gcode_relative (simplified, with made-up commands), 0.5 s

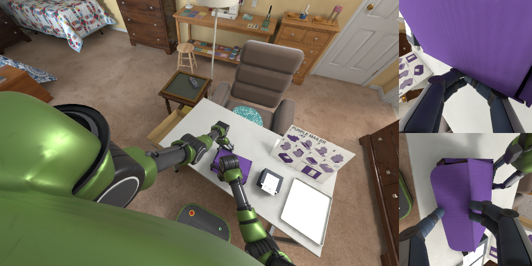R 429 14 858, 53 -1 -85, 85 0 53, 45, tips 0 -49 146, 12 14 141, -12 13 140. L 598 29 780, -2 -67 -74, -3 74 -67, 0, tips 0 6 145, 12 0 146, -12 -3 146. Base. Camera 95 30 1720, 49 24 -84, 44 -90 0

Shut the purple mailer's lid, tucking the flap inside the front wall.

T1 G91 G1 X-5.5 Y-0.1 Z-23.3 A-0.1 B6.1 C-0.1 S29.5
T1 M100 (thumb) 0.0 16.4 -6.2
T1 M100 (index) 0.0 -10.1 -2.7
T1 M100 (middle) 0.0 -10.9 -2.9
T2 G91 G1 X0.4 Y0.1 Z-0.2
